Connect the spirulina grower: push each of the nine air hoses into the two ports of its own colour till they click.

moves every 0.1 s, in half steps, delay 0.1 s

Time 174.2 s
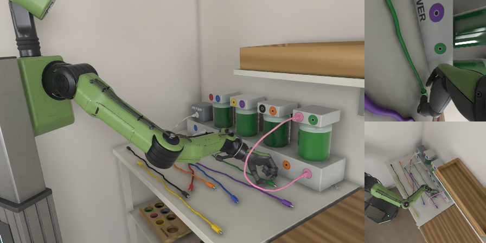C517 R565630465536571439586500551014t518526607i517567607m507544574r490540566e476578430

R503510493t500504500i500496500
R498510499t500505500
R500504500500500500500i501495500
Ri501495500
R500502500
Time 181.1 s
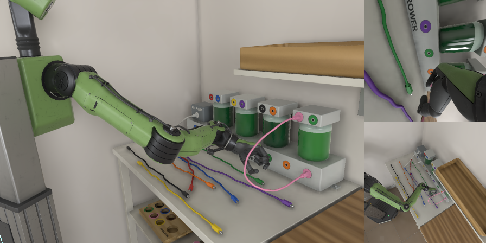C517 R558617466542566438585495553014t517526607i517567608m507544574r490541566e477571422

R498490499499500497500
hold
hold
R477508497502504501500
R451518493504508502500
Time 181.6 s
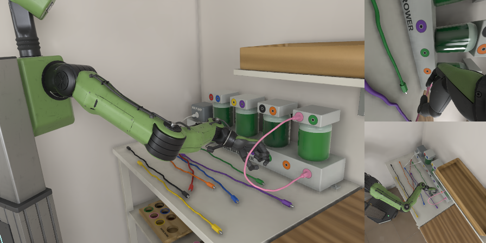C517 R557615466543565437585494552014t517526607i517567608m507544574r490541566e478568421

R423528488505510504500
R405534485508512506500
R397530488508514506500
R397520492510512506500
R396510496513510505500
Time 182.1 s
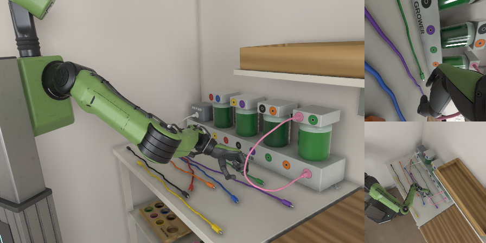C517 R535622463534570438590494543014t517526607i517567608m507544574r490541566e475567415

R393502497514510503500
R390498494516510504500
R391498492519512506500
R396490494519510506500
R404480497519510506500
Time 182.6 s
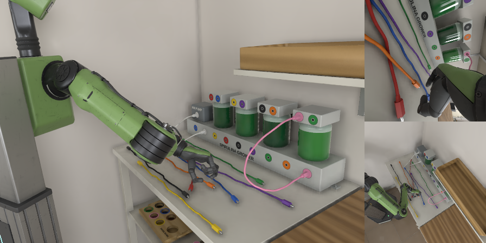C517 R506623461527580446594492534014t517526607i517567608m507544574r490541566e472564408

R420474500518508503500
R442476500514506502500
R470486500
R488496502502502501500
hold
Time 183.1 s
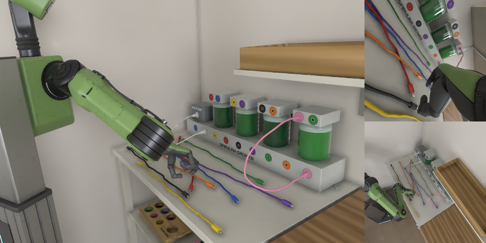C517 R491618461523586455595489529014t517526607i517567608m507544574r490541566e471560405

hold
hold
hold
B500500502
R500500500500500500500 B500500508
B500500517
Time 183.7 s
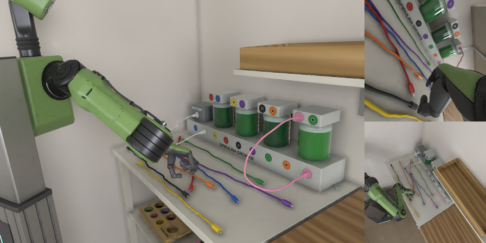C517 R490618461523586455595490528014t517526607i517567608m507544574r490541566e471561405

B500500528
B500500537
R499500502 B500500545
B500500552
R499500502 B500500559
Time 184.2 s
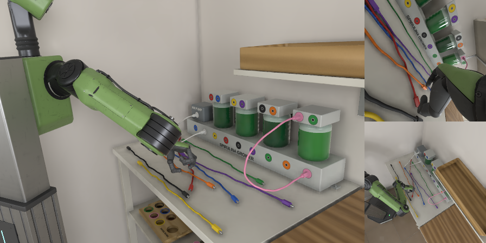C517 R490618475527586458592490539014t517526607i517567608m507544574r490541566e476561416

B500500566
B500500571
R499500502 B500500575
B500500579
R499498501 B500500581
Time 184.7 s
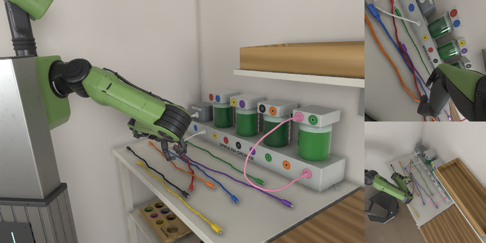C517 R483618505537587466579490560014t517526607i517567608m507544574r490541566e484562445

B500500583
B500500584
B500500583
R500500500 B500500581
B500500578
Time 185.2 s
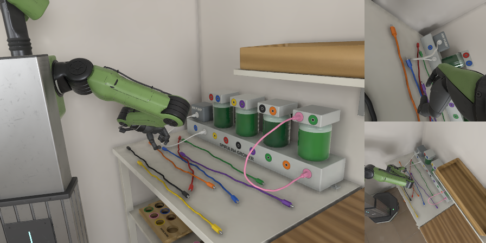C517 R464618538545586479558490581014t517526607i517567608m507544574r490541566e483562481

B500500574
B500500569
B500500563
B500500556
R500500498 B500500549
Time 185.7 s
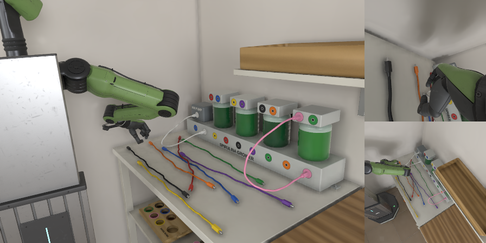C517 R440618562550586491534490593014t517526607i517567608m507544574r490541566e474562511

B500500542
B500500533
B500500524
R502500498 B500500514
hold
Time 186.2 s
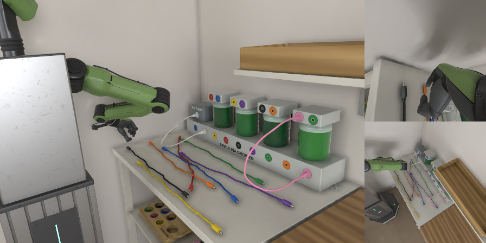C517 R425618571550586499520490597014t517526607i517567608m507544574r490541566e465562526

B496500500
B488500499
B479500499
B472500499
B464500499
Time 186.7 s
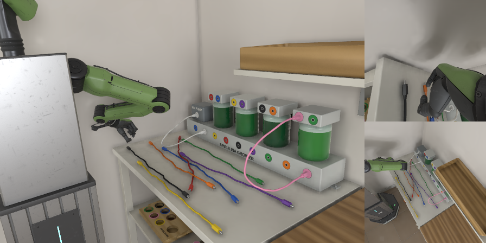C517 R426618568550586499519490598014t517526607i517567608m507544574r490541566e467561524

B457500500
B451500500
B446500500
B440500499
B436500499
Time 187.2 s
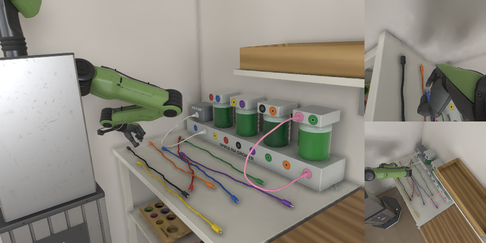C517 R440618548550586499520490598014t517526607i517567608m507544574r490541566e481561504

B432500499
B430500499
R500500500 B428500499
B428500499
B428500499
